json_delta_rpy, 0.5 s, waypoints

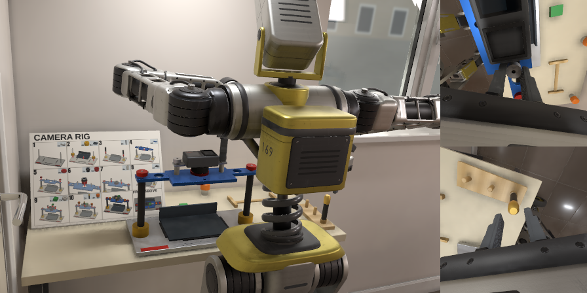R 282 -359 148, 0 0 -100, -87 -50 0, 36. L 335 17 260, 0 0 -100, 92 -39 0, 24. Base. Camera -772 477 668, 88 -36 -30, -35 -93 8

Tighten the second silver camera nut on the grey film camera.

{"right": {"position": {"x": 0.1, "y": 0.2, "z": 0.0}}, "left": {"position": {"x": 1.0, "y": 0.7, "z": 0.0}, "rotation": {"roll": 0.0, "pitch": 0.0, "yaw": 16.2}, "grip": 0.31}}
